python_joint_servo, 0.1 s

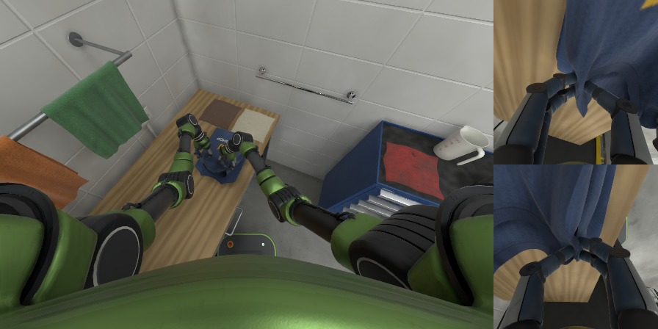R joints -27 24 66 40 -70 132, 524 111 919, -22 10 -97, -30 -95 -3, 2, tips 0 -9 143, 12 9 145, -12 11 146. L joints 7 30 57 27 -105 82, 590 261 919, -18 19 -96, -17 -97 -16, 5, tips 0 19 144, 12 -5 146, -12 -2 146. Torso joints 763. Base. Head 0 62. Camera 100 1 1749, 47 0 -88, 0 -100 0
right.servo_j([-0.474, 0.413, 1.148, 0.700, -1.216, 2.304])
right.gripper.move(0.002)
right.move_thumb(0.000, -0.009, 0.143)
right.move_index(0.012, 0.009, 0.145)
right.move_middle(-0.012, 0.011, 0.146)
left.servo_j([0.115, 0.532, 0.994, 0.479, -1.837, 1.424])
left.gripper.move(0.005)
left.move_thumb(0.000, 0.019, 0.144)
left.move_index(0.012, -0.005, 0.146)
left.move_middle(-0.012, -0.002, 0.146)
torso.move(0.763)
base.move(0.000, 0.000, 0.000)
head.move(0.001, 1.081)

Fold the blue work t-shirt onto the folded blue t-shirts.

right.servo_j([-0.483, 0.399, 1.118, 0.705, -1.173, 2.276])
right.gripper.move(0.000)
right.move_thumb(0.000, 0.003, 0.137)
right.move_index(0.012, -0.002, 0.140)
right.move_middle(-0.012, -0.003, 0.140)
left.servo_j([0.133, 0.527, 0.951, 0.489, -1.795, 1.390])
left.gripper.move(0.000)
left.move_thumb(0.000, 0.003, 0.138)
left.move_index(0.012, 0.009, 0.139)
left.move_middle(-0.012, 0.010, 0.140)
